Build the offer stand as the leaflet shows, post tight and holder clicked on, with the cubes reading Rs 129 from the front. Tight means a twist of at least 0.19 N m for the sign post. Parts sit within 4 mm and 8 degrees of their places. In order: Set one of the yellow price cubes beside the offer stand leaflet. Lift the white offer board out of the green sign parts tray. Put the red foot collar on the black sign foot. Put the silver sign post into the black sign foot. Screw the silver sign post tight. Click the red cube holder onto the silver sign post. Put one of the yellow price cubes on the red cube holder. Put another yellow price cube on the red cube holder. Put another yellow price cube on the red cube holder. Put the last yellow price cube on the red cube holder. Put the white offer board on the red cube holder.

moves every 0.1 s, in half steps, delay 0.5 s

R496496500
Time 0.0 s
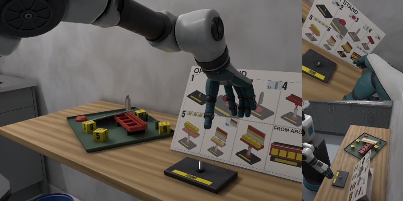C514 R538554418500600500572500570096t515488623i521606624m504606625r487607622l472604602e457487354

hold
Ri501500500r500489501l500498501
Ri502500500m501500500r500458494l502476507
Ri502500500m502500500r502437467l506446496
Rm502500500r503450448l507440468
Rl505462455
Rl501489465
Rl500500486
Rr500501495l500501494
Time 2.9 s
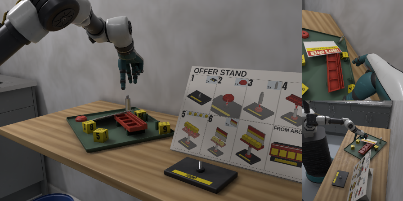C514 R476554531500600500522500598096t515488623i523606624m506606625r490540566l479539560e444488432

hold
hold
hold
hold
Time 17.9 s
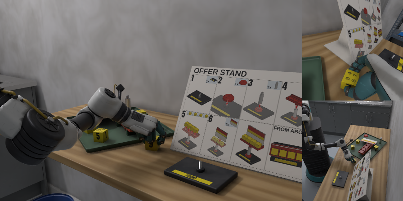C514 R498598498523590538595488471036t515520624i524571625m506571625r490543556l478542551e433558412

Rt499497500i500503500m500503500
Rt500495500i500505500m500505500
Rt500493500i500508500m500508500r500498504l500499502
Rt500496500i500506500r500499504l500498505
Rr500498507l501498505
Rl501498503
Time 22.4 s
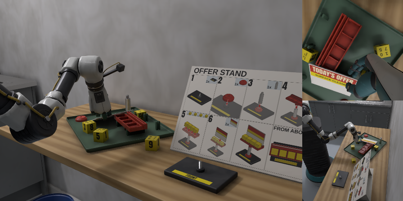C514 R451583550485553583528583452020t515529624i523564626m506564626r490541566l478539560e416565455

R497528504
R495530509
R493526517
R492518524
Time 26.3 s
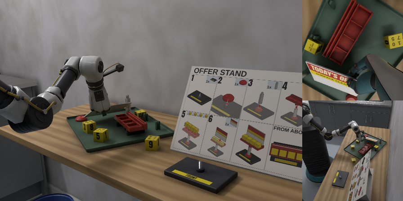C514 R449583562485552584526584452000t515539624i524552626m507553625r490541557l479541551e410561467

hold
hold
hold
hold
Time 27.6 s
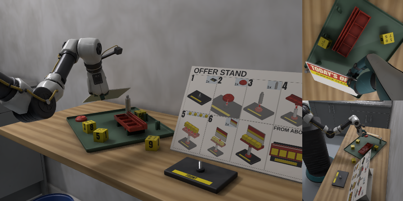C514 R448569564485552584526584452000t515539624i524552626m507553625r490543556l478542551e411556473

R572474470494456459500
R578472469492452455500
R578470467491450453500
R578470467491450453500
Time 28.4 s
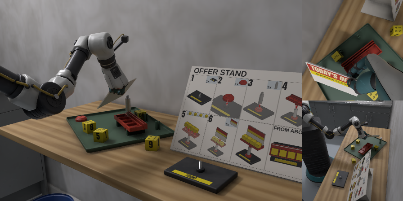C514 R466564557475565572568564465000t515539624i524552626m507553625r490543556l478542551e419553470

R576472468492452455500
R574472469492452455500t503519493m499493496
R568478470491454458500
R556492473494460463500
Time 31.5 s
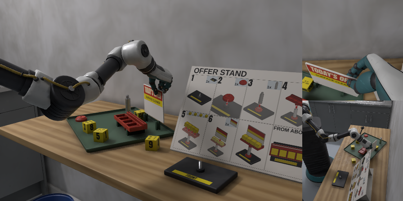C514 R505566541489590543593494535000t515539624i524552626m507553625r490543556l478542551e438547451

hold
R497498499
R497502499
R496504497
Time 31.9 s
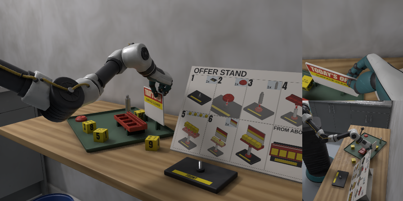C514 R505568541489590543593494535000t515539624i524552626m507553625r490543556l478542551e438547450

R496506497
R496506497
R497508499
R497506499
R496508497
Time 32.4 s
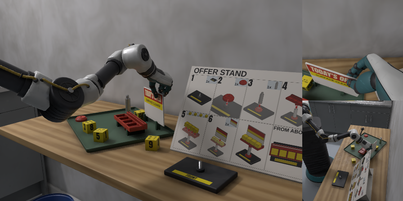C514 R505569541489590543593494535000t515539624i524552626m507553625r490543556l478542551e438548450

R496506497
R496508497t503520492i497490495m499494497
R497506499
R496506497
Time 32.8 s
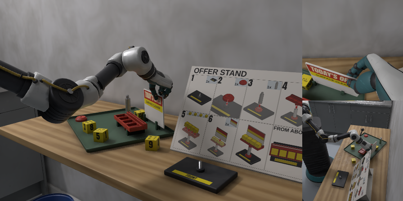C514 R505571541489590543593494535000t515539624i524552626m507553625r490543556l478542551e437548450

R496506497
R496506497
R497504499
R497500499
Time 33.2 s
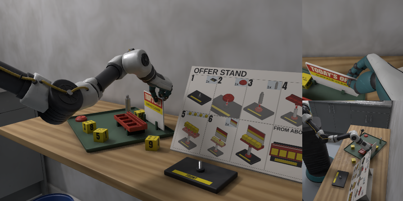C514 R505573541489590543593494535000t515539624i523552625m506553625r490543556l478542551e437549450

hold
hold
Rt503515495i499492497m499495498
R496496497500502500500t501505498i500497499m500498499
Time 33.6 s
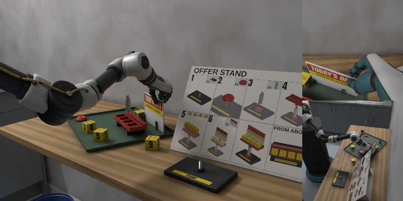C514 R505575541489590543593494535000t515539624i523552625m506553625r490543556l478542551e436550450

Rt500499500i500501500m500501500
Rt500497500i500503500m500503500
Rt500496500i500505500m500505500
Rt500493500i500509500m500508500r500500503l500499503
Rt500495500i500507500r500499504
Rt500498500r500498507l501498506
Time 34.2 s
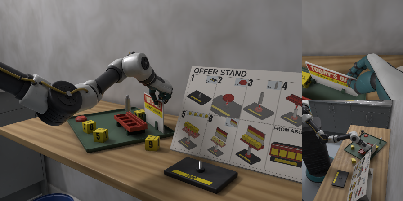C514 R505575541490590543594494535000t515538624i524553625m506553625r490543556l478542551e436550450

Rr500499504l500499503
R497490499t500489500i500511500m500511500r500500503
R497480499t500477500i500523500m500523500r500500502l500500502
R496462500t500476500i500524500m500523500r500500502
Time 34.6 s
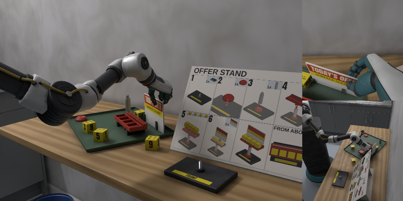C514 R505575541490590543594494534013t515532624i524560625m506560625r490542558l478541552e436550450

R493442499i500515500m500515500r500500502
R480434505499496498500l501500502
R463442515496494497500r500499501
R435466531491490495500r500499501
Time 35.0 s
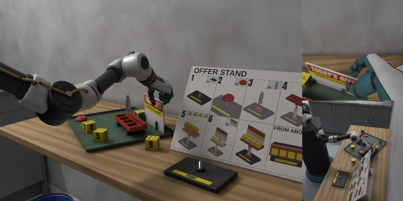C514 R505575541490590543594494534028t515525625i524568625m506569625r490541563l478540556e436550450

R409494546488488493500
R387518556485486492500
R379530562483486493500
R377534563483484493500
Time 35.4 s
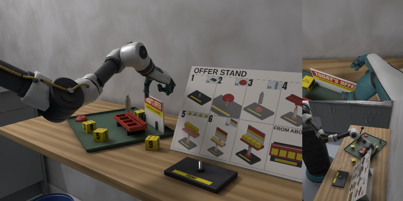C514 R503565542490590542593494536068t515505624i524588626m506588625r490541565l479539559e437548450

R375538562483484493500
R375536559483484493500
R375536562483484493500
R375536562483484493500
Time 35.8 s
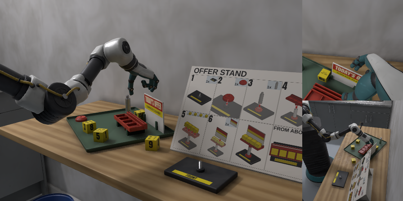C514 R486566551491594534590493543068t515505624i524588626m506588625r490540566l479539559e430552458

R375536562483484493500
R373536563482484491500
R373536563484484490500
R382534559485486492500
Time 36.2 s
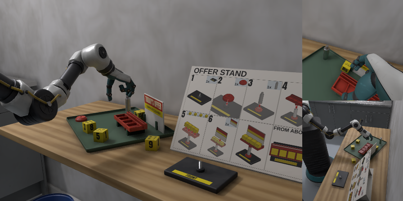C514 R463573562493597522585494553068t515505624i524588626m506588625r490540566l479539559e413557470

R395530550488486493500
R417522540488490494500
R444514527494492496500
R468506513
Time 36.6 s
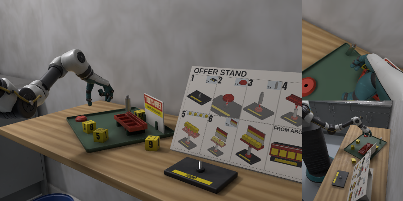C514 R440581574496599510578497562068t515505624i524588626m506588625r490540566l479539559e394557481

R485502505500498500500
hold
hold
R498496496
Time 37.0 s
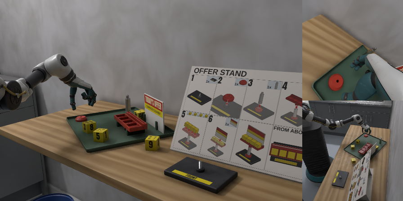C514 R421587583501600501573499568068t515505624i524588626m506588625r490540566l479539559e381551489

hold
hold
hold
hold
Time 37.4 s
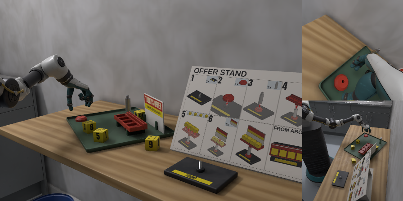C514 R419588585501600501572499569068t515505624i524588626m506588625r490540566l479539559e379549490

R499496498
hold
R499496498
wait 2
R499502498
R499512498
R499526498
R497536499
R497540499500502500500
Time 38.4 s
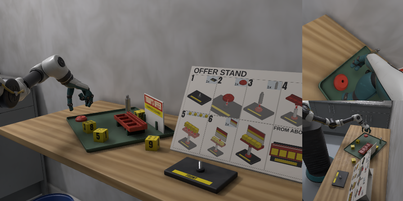C514 R419588585501600501572499569068t515505624i524588626m506588625r490540566l479539559e379550490

R497540499
R497528499
R497516499
hold
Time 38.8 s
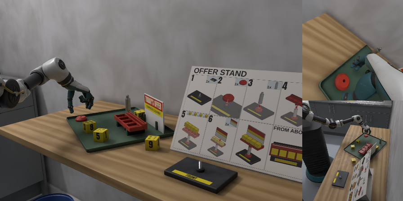C514 R419591585501600501572499569068t515505624i524588626m506588625r490540566l479539559e379550490

R499500498
R499496498
hold
hold
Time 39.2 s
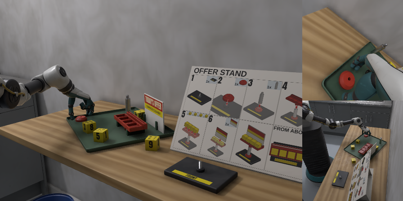C514 R419599585500600500573499569068t515505624i524588626m506588625r490540566l479539559e379550490

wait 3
R495496498
hold
hold
R499496498
hold
R499498498
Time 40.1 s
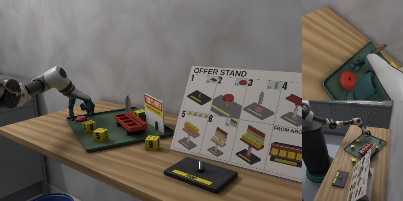C514 R419599585500600501573499569068t515505624i524588626m506588625r490540566l479539559e379550490

R499502498499500498500
R499504498
R497504499
R496504497
R496504497
R496504497
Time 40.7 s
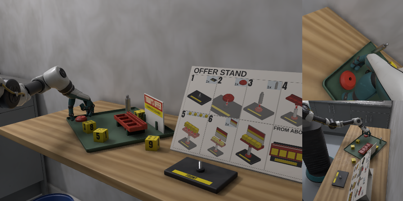C514 R419600585500600501573499569068t515505624i524588626m506588625r490540566l479539559e379550490

R497504499
R499496498
Rt501501500
hold
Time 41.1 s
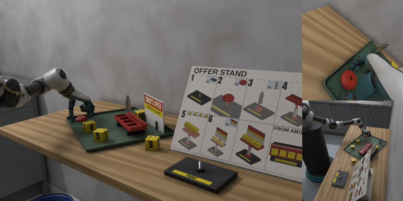C514 R419601585501600500573499569068t515505624i524588626m506588625r490540566l479539559e379550490

hold
R496496497
hold
Rt500505500i500496500m500495500
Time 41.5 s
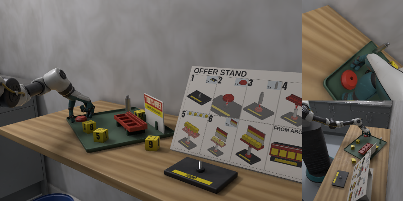C514 R419601585501600500573499569068t514505624i524588626m506588625r490540566l479539559e380549490

Rt500505500
Rt500505500i500496500m500495500
Rt500505500i500496500m500495500
Rt500505500i500496500m500495500
Ri500495500m500495500
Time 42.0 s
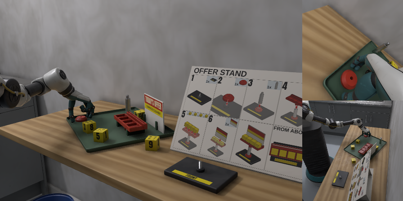C514 R419601585501600500573499569068t515506624i524588626m506588625r490540566l479539559e379550490

Rt500505500i500495500m500495500
Ri500495500m500495500
Rt500504500i500495500m500495500
Rt501500500i500494500m501500500
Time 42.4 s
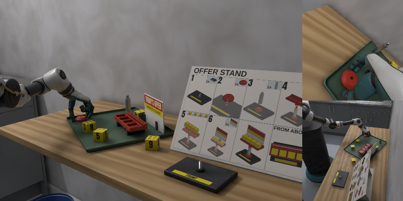C514 R419601585501600500573499569057t515510624i524582626m506581625r490540566l479539559e379550490

Ri500497500m500501500
Rt500505499m500498499
Rt500511499i499496499m500495499r500500498l500500498
Rt500514499i499494499m500494499r500500497
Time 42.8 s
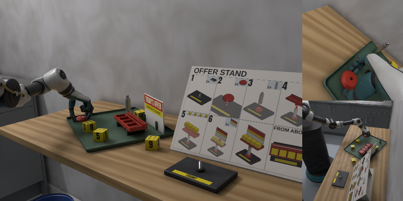C514 R419601585501600500573499569048t515513624i524577626m506576625r490540566l479539559e379550490

Rt501512499r500500497l501500497
R497492499t501513499i499493499m500493499r500500497
R497482499r500500497l501501498
R500464496r500500497l500500498
R505446491
R513436476500504500500r500501497l500500498
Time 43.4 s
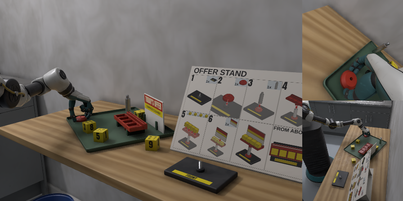C514 R419601585501600500573499569045t515515624i524575626m506575625r490540564l479539558e379550490

R530438457498508501500
R548452433497512504500
R566470411497516504500r500501498l500501498
R575484398497520504500
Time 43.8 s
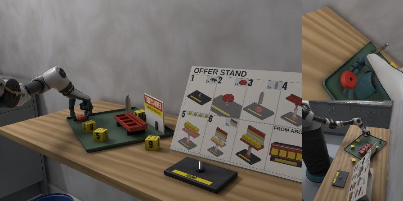C514 R419599585501600500573499569045t515515625i524575626m507574626r490540561l479540555e379550490

R581490391497520504500
R578490394497520504500r499501499l500501499
R571492402496518502500
R556492422498514501500
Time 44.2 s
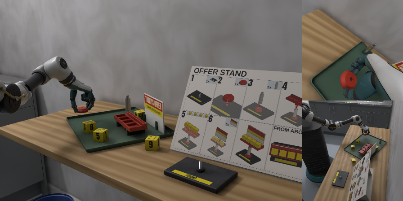C514 R424588578500600500576500566044t515515625i524575626m507574626r490541558l479540553e381554486

R537494447498510501500
R519494471
R507496486
hold
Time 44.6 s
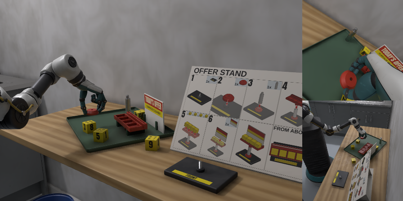C514 R439586558498600499583503555044t515515625i524575626m507574626r490542556l478541551e391564475

hold
R497496499
B500500499
B500500491
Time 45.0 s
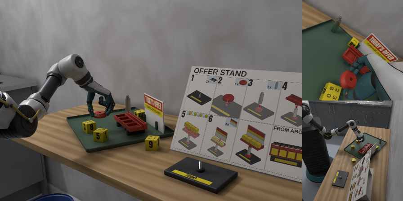C514 R448586547496600498587504549044t515515625i524575626m507574626r490542556l478542551e398567467

B500499475
B499498457
B499497443
B499497437
B500497439
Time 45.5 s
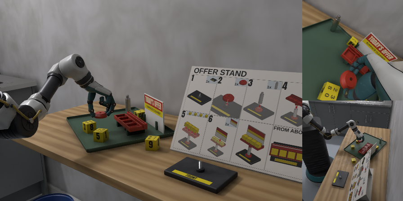C514 R448586546497600498587504549044t515515625i524575626m507574626r490542556l478542551e399567467

B499498449
B499499463
B500500483
hold
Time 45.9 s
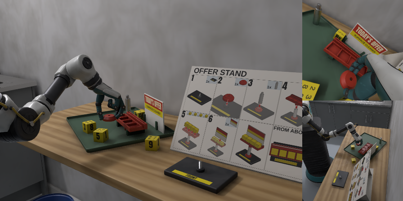C514 R461586532496600498592504539044t515515625i524575626m507574626r490542556l478542551e403567459

Rt500513498i500494499r500501500
hold
hold
hold
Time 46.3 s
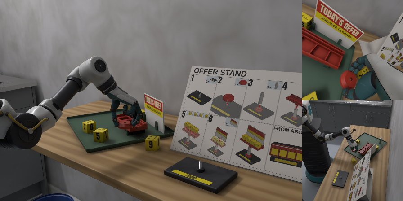C514 R476586511496600499597504525044t515515625i524575626m507574626r490542556l478542551e407567447

hold
hold
R505496491500502500500
R515496480500504500500
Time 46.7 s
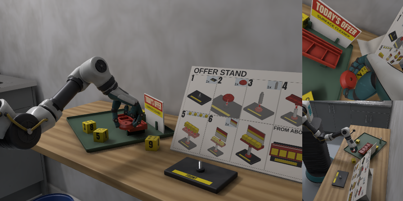C514 R476586511496600499597504525044t515515625i524575626m507574626r490543556l478542551e407567447

R535496457499508498500
R549496436499512498500
R569496416501518497500
R579494405501520497500
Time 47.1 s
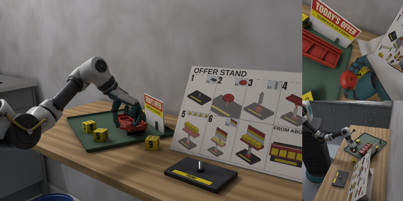C514 R476586510496600499597504525044t515515624i524575626m507574626r490543556l478542551e408567447

R586494397501522497500
R587494394499520498500
R587494394499522498500
R587494394499522498500
